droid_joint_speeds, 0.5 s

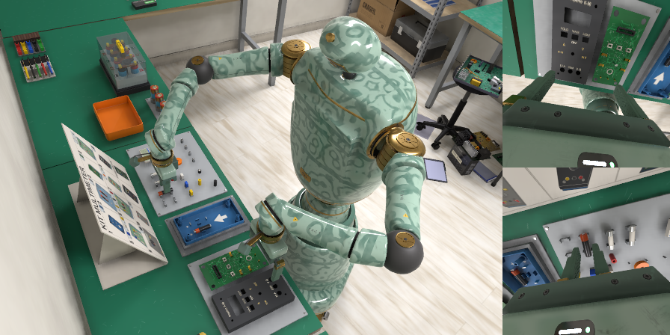R joints 91 31 -97 75 113 -92 75, 577 -196 850, 0 0 -100, -4 -100 0, 23. L joints 103 50 -99 110 121 -100 88, 469 228 938, 1 -1 -100, -5 -100 1, 110. Torso joints 291. Base. Camera 880 688 1953, -40 -55 -73, -85 52 8

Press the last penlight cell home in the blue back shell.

[-0.06, -0.01, 0.00, -0.03, -0.06, 0.05, -0.03, 0.79, 0.00, 0.00, 0.00, 0.00, 0.00, 0.00, 0.00, 0.00, 0.000, 0.000, 0.000, 0.000]
